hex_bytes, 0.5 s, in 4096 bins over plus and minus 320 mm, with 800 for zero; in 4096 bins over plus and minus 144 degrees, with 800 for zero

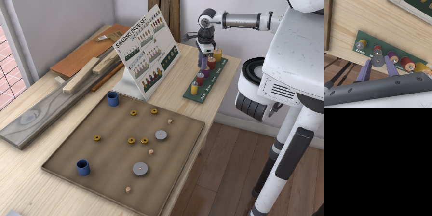R 192 814 1116, 0 100 0, -19 0 98, 38. Base. Camera 952, 1 70 71, 100 -1 0

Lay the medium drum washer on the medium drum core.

7169268C3800800800FD6800800800
